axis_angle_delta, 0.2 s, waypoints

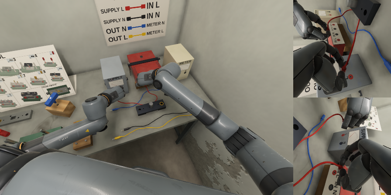R 576 126 112, 54 17 -83, -26 97 3, 0, tips 16 34 108, 25 55 109, 6 45 64, -14 43 56. L 481 268 100, 57 49 -65, -67 75 -2, 0, tips 16 -35 108, 25 -56 109, 6 -45 63, -14 -43 56. Base. Head 12 55. Camera 121 15 635, 56 12 -82, 21 -98 0

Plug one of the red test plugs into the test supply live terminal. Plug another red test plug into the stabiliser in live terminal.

right position: -0.3 0.7 0.0; rotation: 0.33 0.08 0.94 2.2; thumb: 0.6 1.8 -1.0; index: -0.1 -1.8 -1.4; middle: 0.0 0.0 -0.1; ring: 0.0 0.0 0.0
left position: -0.1 0.0 -0.1; rotation: 0.49 0.05 -0.87 2.1; thumb: 0.3 -1.0 -0.5; index: -0.1 1.0 -0.6; middle: 0.0 0.0 -0.1; ring: 0.0 0.0 -0.1
base: 0.0 0.0 0.0
head: -0.1 0.0
